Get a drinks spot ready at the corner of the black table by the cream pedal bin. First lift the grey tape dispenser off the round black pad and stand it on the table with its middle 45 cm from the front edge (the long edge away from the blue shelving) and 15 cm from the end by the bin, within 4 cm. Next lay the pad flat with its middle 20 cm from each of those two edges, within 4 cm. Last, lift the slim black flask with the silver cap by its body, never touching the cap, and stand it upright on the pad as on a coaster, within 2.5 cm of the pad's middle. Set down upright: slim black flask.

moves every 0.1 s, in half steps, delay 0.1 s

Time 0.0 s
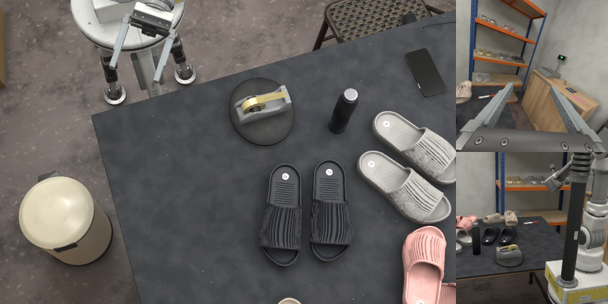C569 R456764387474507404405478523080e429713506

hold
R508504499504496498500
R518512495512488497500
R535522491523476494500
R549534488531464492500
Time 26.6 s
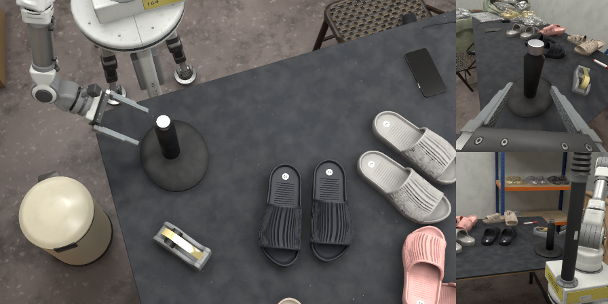C569 R448843391583553481478499402080e410736444

R490494501
hold
hold
R500500500
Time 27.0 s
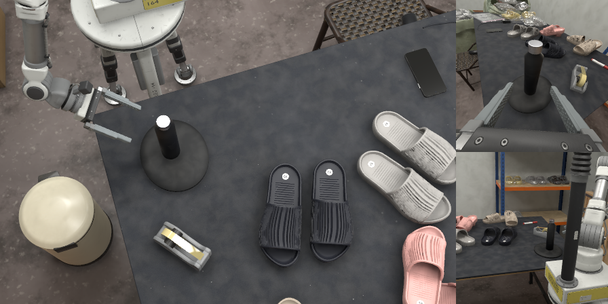C569 R445842392583553481478500402080e409736446

hold
hold
hold
hold
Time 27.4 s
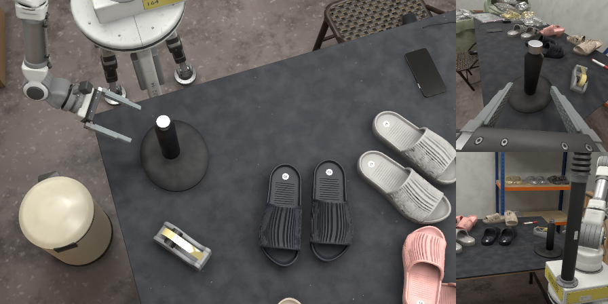C569 R445842392583553481478500402080e409736445

hold
hold
hold
hold
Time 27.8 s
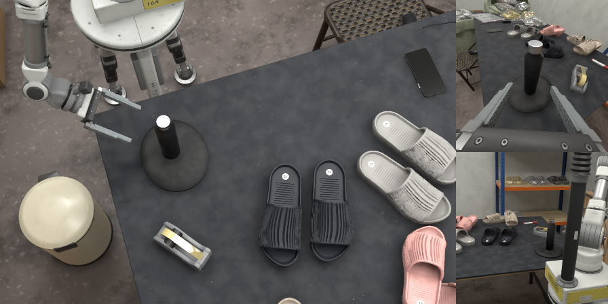C569 R445842392583553481478500402080e409736445

done
